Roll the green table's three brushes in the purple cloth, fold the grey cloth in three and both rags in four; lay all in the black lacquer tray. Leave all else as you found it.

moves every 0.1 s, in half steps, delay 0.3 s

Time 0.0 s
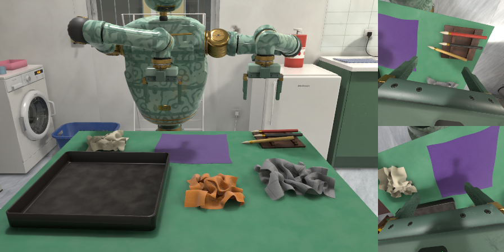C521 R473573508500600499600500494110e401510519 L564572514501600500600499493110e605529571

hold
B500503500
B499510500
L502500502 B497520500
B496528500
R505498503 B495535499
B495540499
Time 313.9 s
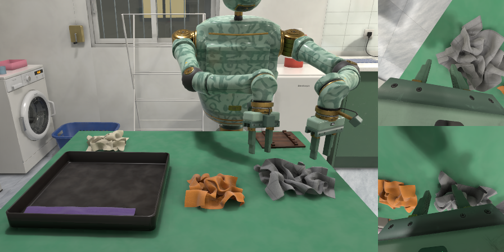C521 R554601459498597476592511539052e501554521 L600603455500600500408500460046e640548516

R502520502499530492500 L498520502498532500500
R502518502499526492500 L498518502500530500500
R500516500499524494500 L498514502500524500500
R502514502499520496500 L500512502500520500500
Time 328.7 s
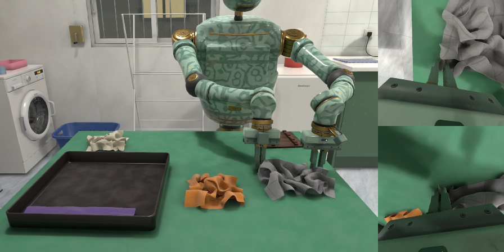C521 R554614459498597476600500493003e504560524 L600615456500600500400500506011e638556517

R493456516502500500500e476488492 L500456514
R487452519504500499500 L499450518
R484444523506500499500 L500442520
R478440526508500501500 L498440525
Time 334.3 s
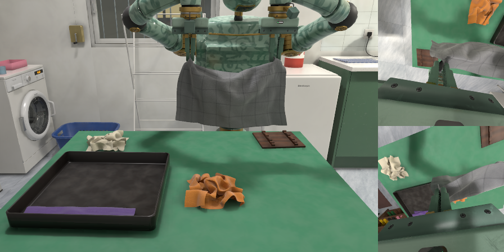C521 R498531489500600500600500494003e447500534 L566532484500600500400500507011e628499514

hold
hold
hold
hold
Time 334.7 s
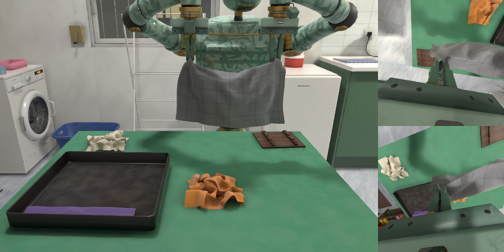C521 R498531489500600500600500494003e447500534 L566532484500600500400500507011e628499514

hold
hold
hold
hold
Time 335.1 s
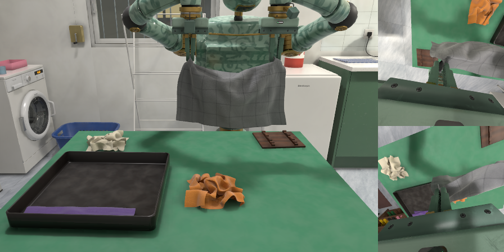C521 R498531489500600500600500494003e447500534 L566532484500600500400500507011e628499514

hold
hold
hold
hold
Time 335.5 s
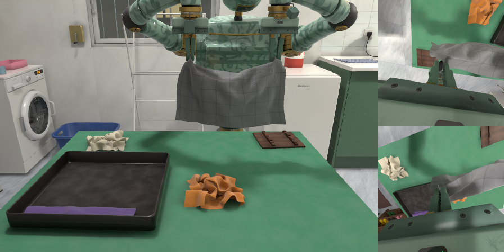C521 R498531489500600500600500494003e447500534 L566532484500600500400500507011e628499514

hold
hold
R489506498 L491506497
R479512494 L481512493
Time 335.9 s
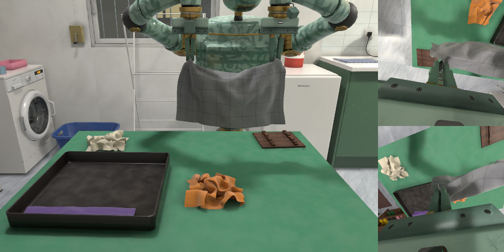C521 R498531489500600500600500494003e447500534 L566532484500600500400500507011e628499514

R468518489 L472518489
R459522487 L467522485
R455524486 L465524484
R453526484 L460526483
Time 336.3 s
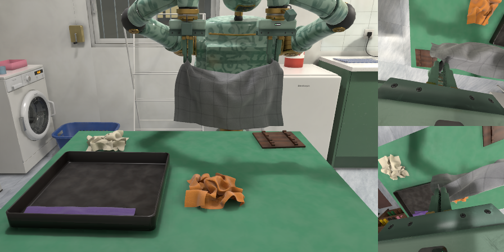C521 R495533488500600500600500494003e445501535 L563534483500600500400500507011e626500513

R450528480 L458528481
R448530481 L456530481
R448532483500500500500 L456530481498500500500
R448532483e483534507 L456532483
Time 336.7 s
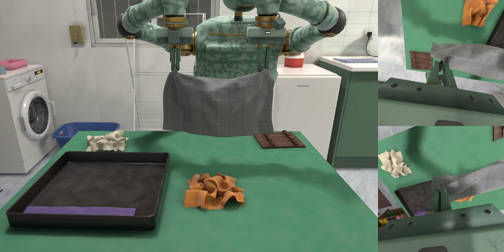C521 R485539484500600500600500494003e441506536 L554540479500600501400500507011e617504511

R451532484e487534504 L458532483
R455530486e489532504 L463530484
R463530488500500500500 L469530487
R470530489 L476530488
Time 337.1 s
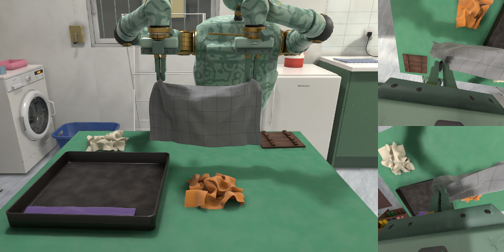C521 R473546479500600500600500493003e437513538 L545547475500600500400500507011e607509509

R478526492 L483528493
R487524498 L487524498
R495520505 L494520503
R500518512 L500518512
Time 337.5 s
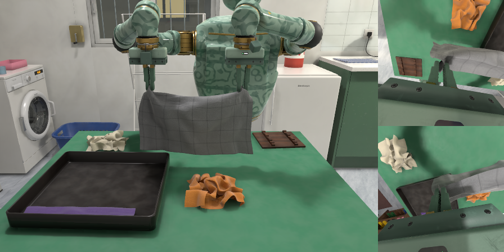C521 R465553476500600500600500493003e435520539 L538554472500600500400500507011e599514509

R502518522 L504518522
R503516530 L503516530
R502516536 L502516536
R503518540 L503518540
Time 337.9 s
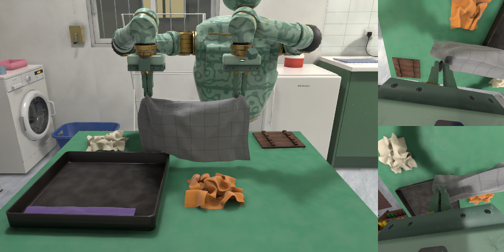C521 R464558478500600500600500493003e433523540 L537559473500600500400500506011e598517508

R503518542 L503518542
R503520542 L503520542
R503526542 L503526542
R504532544 L503532542
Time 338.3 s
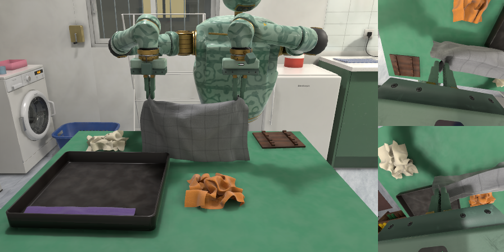C521 R465562486500600499600500493003e429525545 L538563481500600499400500507011e603519508

R502536546 L504536544
R502540548 L504542548
R503544550 L503544550
R503546550 L503546550
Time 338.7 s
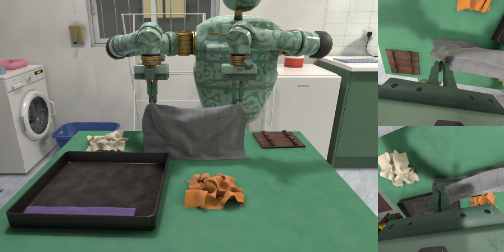C521 R465569495500600499600500493003e424528552 L538570490500600499400500507011e608522507

R503546550 L503546550
R505548552 L505548550
R505546550 L503546550
R502544548 L502546548
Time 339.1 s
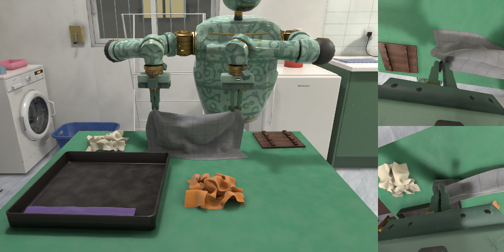C521 R466579506500600499600500493003e420532560 L539580501500600499400500507011e610527507

R502542548 L504544546
R504542546 L504544546
R504544548 L504544546
R502546548 L502544546
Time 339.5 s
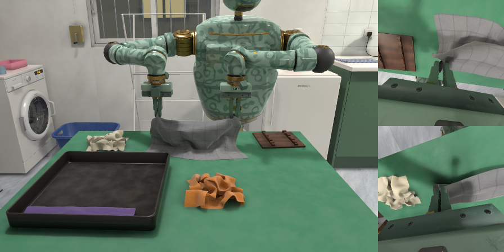C521 R467590516500600500600500493003e417535568 L540590511500600500400500507011e611534507

R502544546 L502544546
R502542544 L504544546
R503540542 L503540542e495538509
R503536540 L503538538
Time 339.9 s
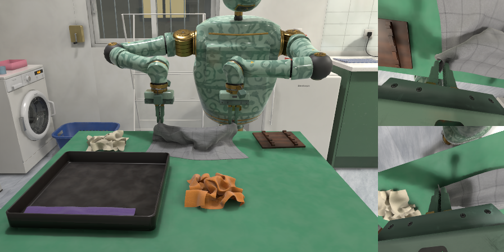C521 R467600527500600500600500493003e415536575 L540600522500600500400500507011e611540508

R502530534 L502532532
R503526530 L503526528
R502520524 L502520524
R501516520 L501516520
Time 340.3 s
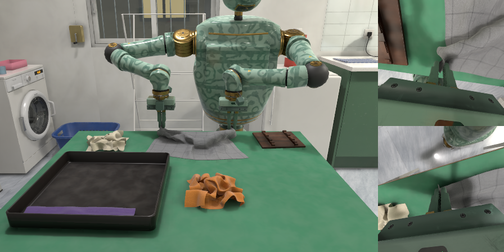C521 R468609535500600500600500493003e414537580 L541609530500600500400500507011e610548510

R501514518 L501514518
R500510514 L501512516
R500508512 L502510512
R502506510 L502506510
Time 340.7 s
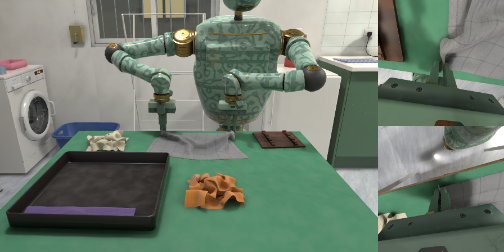C521 R468613540500600500600500493003e413538583 L541614535500600500400500506011e609552511

R501504506
hold
hold
R500498500
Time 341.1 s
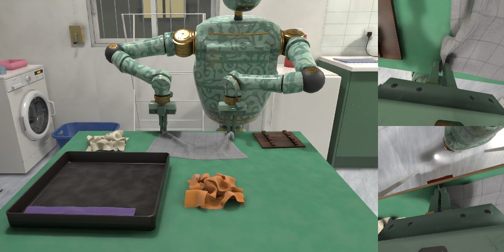C521 R469615542500600500600500493003e413538584 L542616537500600500400500506011e608553511

hold
R500498500500500500509 L500502502500500500510
R496500501 L502502502
R492500501500500500517 L506500499
R490502502 L510500498
R488502502500500500512 L510502500500500500514
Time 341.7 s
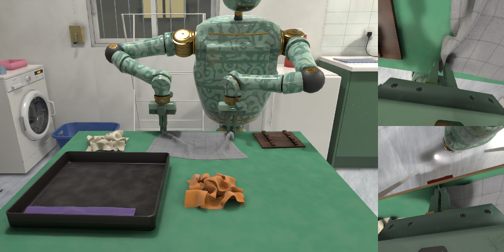C521 R468615542500600500600500493007e413538584 L542616538500600500400500507022e608554511

R486502502 L512502500
R486500502500500500512 L512502500500500500512
R486500500 L512500500
R488498500 L512498500
